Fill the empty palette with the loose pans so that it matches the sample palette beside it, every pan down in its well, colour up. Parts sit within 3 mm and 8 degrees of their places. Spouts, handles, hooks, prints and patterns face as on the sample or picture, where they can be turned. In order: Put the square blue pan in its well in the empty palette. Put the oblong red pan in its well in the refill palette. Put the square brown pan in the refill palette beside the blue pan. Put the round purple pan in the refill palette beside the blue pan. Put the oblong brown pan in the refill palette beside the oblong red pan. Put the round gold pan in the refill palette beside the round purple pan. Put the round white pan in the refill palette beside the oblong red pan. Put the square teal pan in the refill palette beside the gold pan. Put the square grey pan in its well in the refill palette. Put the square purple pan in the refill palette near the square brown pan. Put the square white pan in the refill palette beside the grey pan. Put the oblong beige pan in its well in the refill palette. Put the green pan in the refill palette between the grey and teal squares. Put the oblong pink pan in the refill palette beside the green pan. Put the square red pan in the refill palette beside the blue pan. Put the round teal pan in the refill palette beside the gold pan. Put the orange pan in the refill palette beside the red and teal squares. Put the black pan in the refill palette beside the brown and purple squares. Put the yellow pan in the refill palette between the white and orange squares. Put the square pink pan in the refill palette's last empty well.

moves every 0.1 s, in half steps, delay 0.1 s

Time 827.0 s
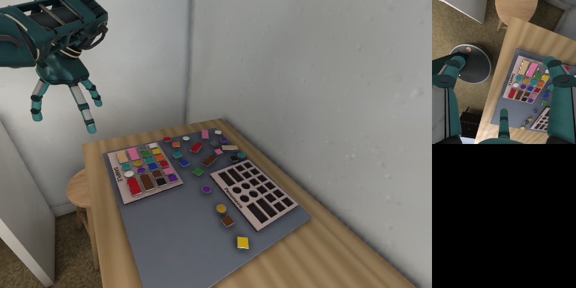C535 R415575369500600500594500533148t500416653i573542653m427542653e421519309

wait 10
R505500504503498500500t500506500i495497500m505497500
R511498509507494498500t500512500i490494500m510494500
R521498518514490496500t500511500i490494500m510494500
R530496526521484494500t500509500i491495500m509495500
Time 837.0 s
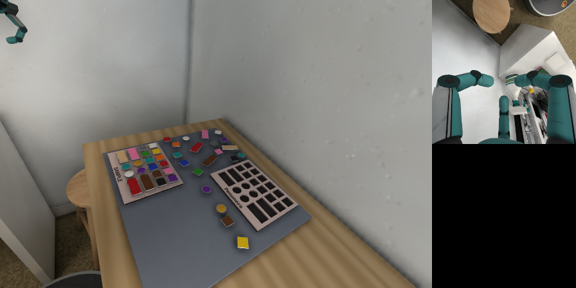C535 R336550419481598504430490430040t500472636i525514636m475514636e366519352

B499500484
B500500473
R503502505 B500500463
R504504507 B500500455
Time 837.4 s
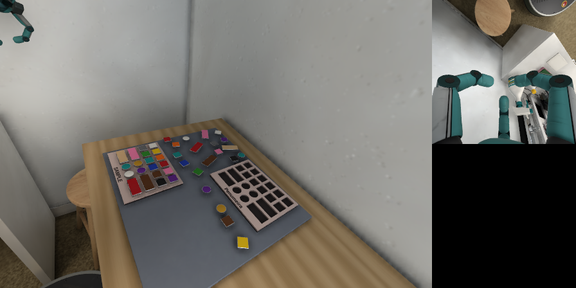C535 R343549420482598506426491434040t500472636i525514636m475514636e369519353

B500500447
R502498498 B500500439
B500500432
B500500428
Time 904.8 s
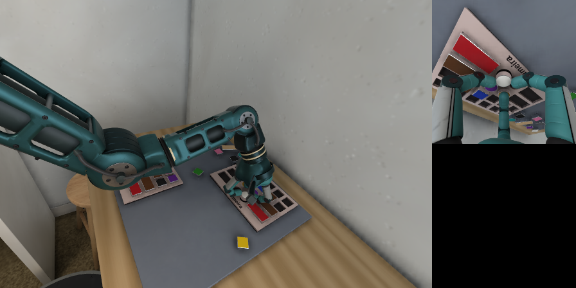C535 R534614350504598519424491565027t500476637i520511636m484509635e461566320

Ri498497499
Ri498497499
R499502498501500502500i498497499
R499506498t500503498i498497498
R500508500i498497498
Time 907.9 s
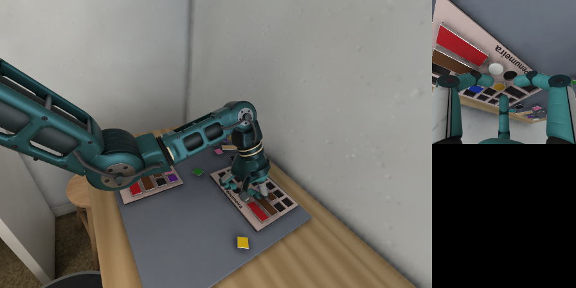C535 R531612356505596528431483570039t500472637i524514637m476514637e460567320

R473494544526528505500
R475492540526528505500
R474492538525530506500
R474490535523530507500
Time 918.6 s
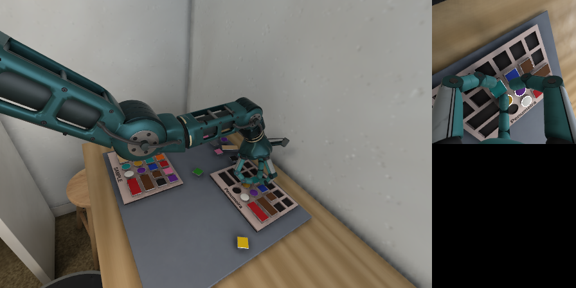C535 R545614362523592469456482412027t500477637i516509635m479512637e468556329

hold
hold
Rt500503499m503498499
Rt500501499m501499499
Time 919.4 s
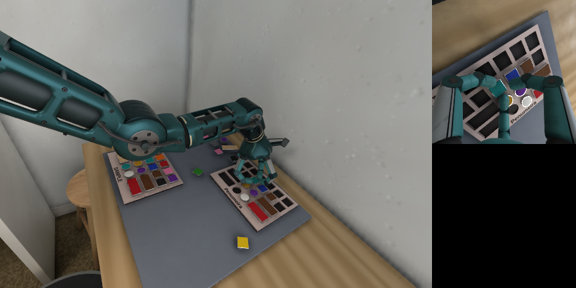C535 R545615362523592469456482412028t500476637i516509635m479512636e468556329

R500486500i503502500
R500486500t500500499i503502501m501500500
R500492500
R500496500i502501501
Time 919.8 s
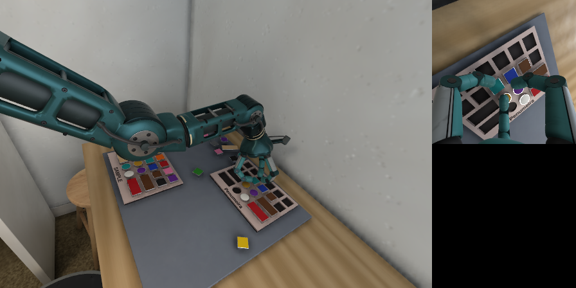C535 R545612362523592469456482412032t500474637i519511635m478513636e468556329

Ri501501501
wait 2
Rt500501500
hold
Re500510500
R500498500e500518500
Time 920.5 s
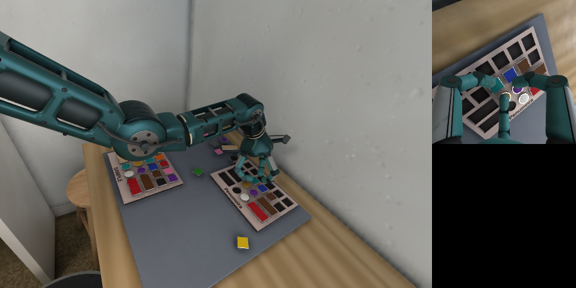C535 R545612362523592469456482412032t500475637i521512636m479512636e468556329

Re500522500
Re501522502
Re503524500
Re504526502
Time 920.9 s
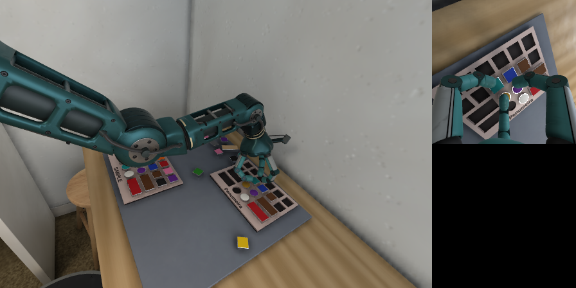C535 R545612362523592469456482412032t500476636i521512636m479512636e468560329

Re504528502
Re505532504
Re505532504
Re506532505
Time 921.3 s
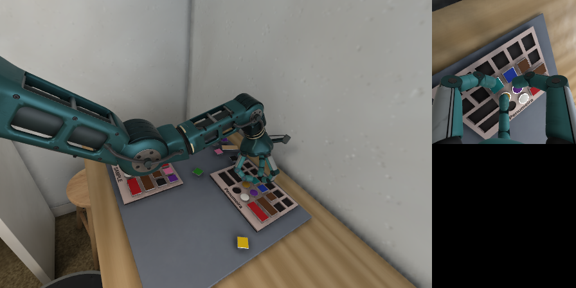C535 R544612362523592469456482412032t500476636i521512636m479512636e468566329

Re508530504
Re508530504
Re509528505
Re509528505
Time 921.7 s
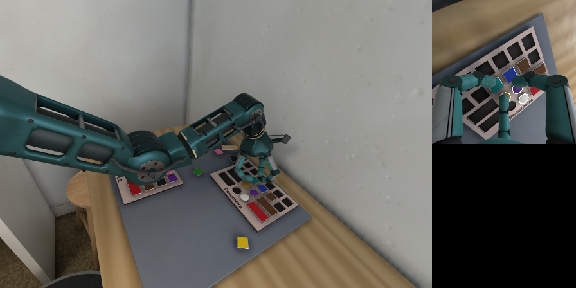C535 R545612362524592469456482412032t500476636i521512636m479512636e470573330

Re509528505
Re509528505
Re510526507
Re510524507
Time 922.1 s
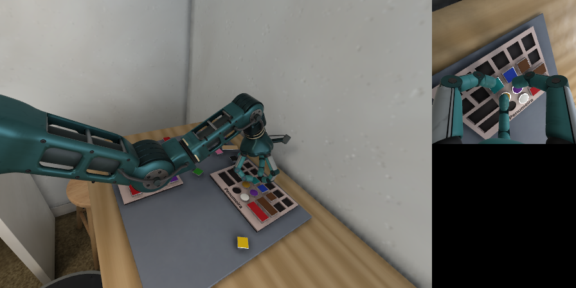C535 R544612362523592469456482412032t500476636i521512636m479512636e471580331

Re510524507
Re510524507
Re509522505
Re508516504
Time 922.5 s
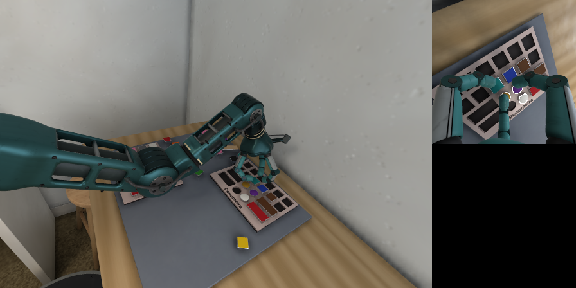C535 R545611362524592469456482412032t500476636i521512636m479512636e473585332

R500500500e505512504
R500502500e504510502
Re504508502
hold
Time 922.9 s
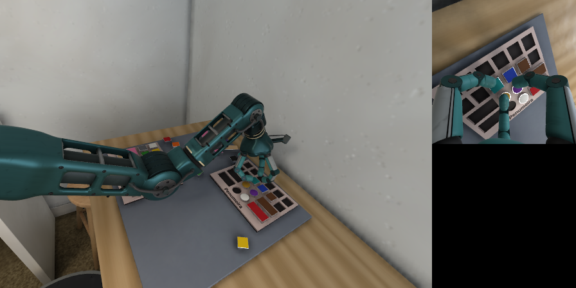C535 R545612362523592469456482412032t500476636i521512636m479512636e475588333

hold
hold
hold
R495502509501500502500t500496500i503502500m497502500
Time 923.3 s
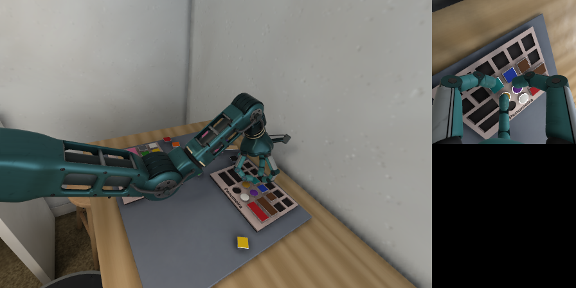C535 R545611362523592469456482412032t500476636i521512636m479512636e475588333

R486502521504500502500
R472502542505498504500
R460502559506496505500
R449502575508496507500
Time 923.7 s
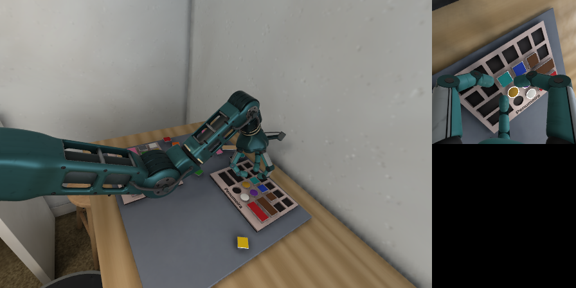C535 R540612368522594472457483411039t500472637i524514636m476514636e474588335

R442502582508498507500
R439502588508498507500
R440502589506496505500
R440502589506496505500
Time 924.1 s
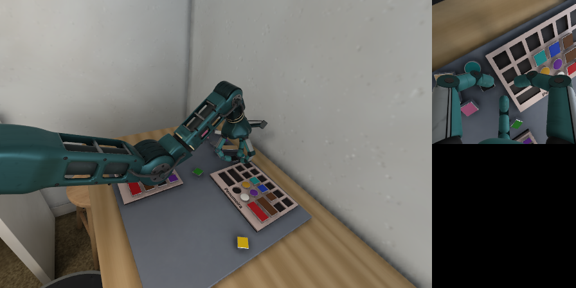C535 R528612386518596478460486409039t500472636i524514636m476514636e469587343

R440500586508496507500
R447500579508496507500
R456502567508496507500
R468502547506498505500
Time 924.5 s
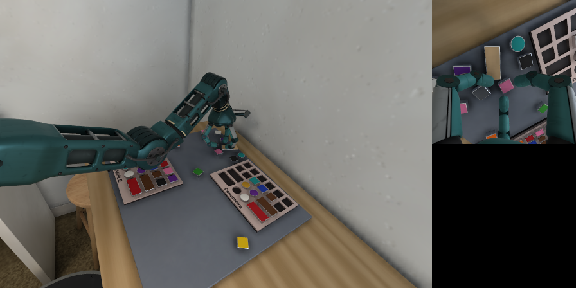C535 R516613404514597482463489408039t500472636i524514636m476514636e463583352

R479502529505498504500
R491504512
R498506504
R500506500
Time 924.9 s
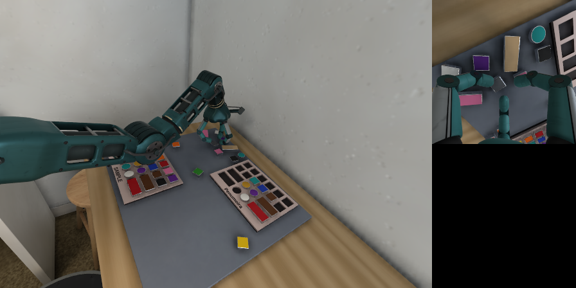C535 R512613410512598485465491407039t500472636i524514636m476514636e461582354

hold
hold
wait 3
R500510500
R500520500
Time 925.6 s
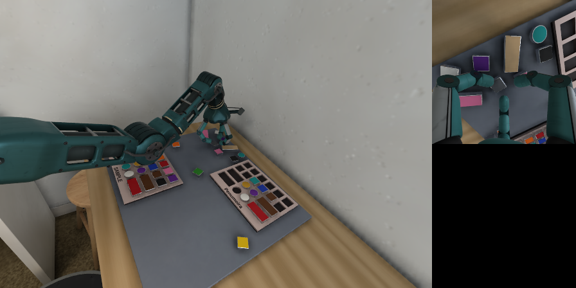C535 R512614410512598486465491407039t500472636i524514636m476514636e461582354

R499518498
R500510500
hold
hold
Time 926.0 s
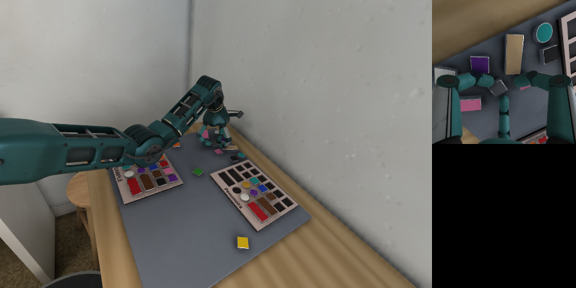C535 R512617410512598486465491407039t500472636i524514636m476514636e460584354

hold
Rt500507500i495497500m505497500
Rt500513500i491495500m510494500
Rt500512500i490494500m510494500
Rt500500499i499500499m502499498
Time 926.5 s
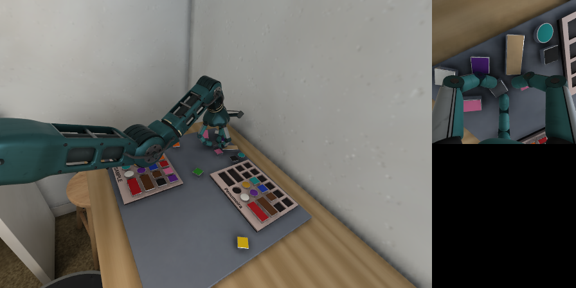C535 R512617410512598486465491407029t500478638i519511637m479512638e460584354

Rt500499497m503498496
Ri503502499
Rt500504498i499499500m504498498
hold
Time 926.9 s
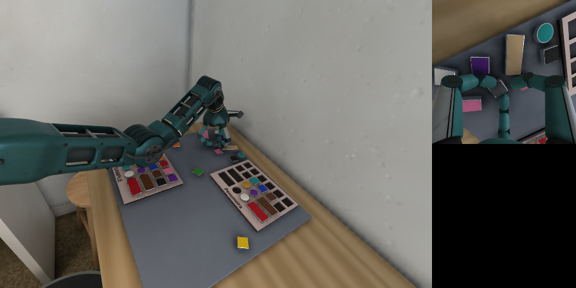C535 R512617410512598485465491407029t500476637i519511635m480512636e460584354

R499492498
R500486500
R500476500
R502474499
